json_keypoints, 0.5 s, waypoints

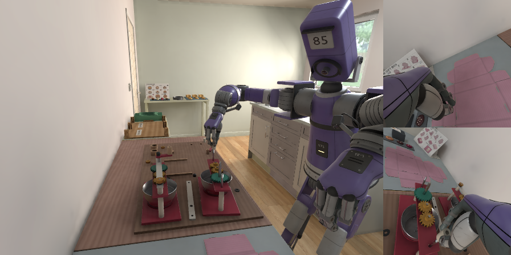R 412 -262 211, 2 3 -100, 87 50 3, 9, tips 15 34 124, 24 56 125, 6 59 125, -10 43 56. L 521 331 274, -1 0 -100, -100 -8 1, 0, tips 14 -41 124, 24 -50 125, 6 -50 125, -10 -41 61. Base. Camera 885 516 542, -40 -87 -28, -91 42 0
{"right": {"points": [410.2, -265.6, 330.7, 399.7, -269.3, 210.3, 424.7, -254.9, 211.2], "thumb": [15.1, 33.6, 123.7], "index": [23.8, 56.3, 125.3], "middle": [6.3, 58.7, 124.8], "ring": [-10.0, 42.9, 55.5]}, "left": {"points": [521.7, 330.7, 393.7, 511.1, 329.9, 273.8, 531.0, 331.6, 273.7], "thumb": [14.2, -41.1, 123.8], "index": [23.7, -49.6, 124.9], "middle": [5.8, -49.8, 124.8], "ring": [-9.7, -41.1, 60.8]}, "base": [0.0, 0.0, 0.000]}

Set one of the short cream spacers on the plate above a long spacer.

{"right": {"points": [408.5, -263.5, 321.5, 404.0, -267.1, 201.2, 421.3, -257.1, 201.9], "thumb": [17.1, 50.3, 117.8], "index": [21.7, 46.7, 121.6], "middle": [5.8, 50.0, 121.1], "ring": [-10.0, 42.5, 55.7]}, "left": {"points": [521.7, 330.7, 393.7, 511.2, 329.8, 273.8, 531.1, 331.5, 273.7], "thumb": [14.6, -44.5, 122.8], "index": [23.2, -48.3, 124.4], "middle": [6.4, -48.2, 124.0], "ring": [-9.7, -41.2, 60.7]}, "base": [0.0, -0.2, 0.000]}
